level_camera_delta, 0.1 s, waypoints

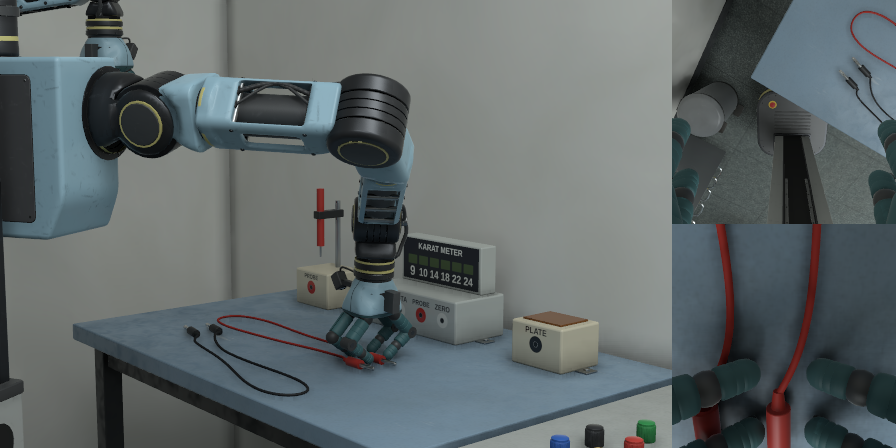R 48 442 1613, -4 100 6, 78 0 63, 23, tips 19 -20 109, 19 19 109, -19 19 108, -19 -19 108. L -377 86 1834, 0 100 0, 93 0 -36, 112, tips 19 66 131, 19 -66 131, -19 -66 131, -19 66 131. Base. Camera 435, 0 14 99, 100 0 0

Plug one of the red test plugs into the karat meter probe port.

R500503500500499501490t500505500i500495500m500496501r500504501 L501500501500501500500 B500500500
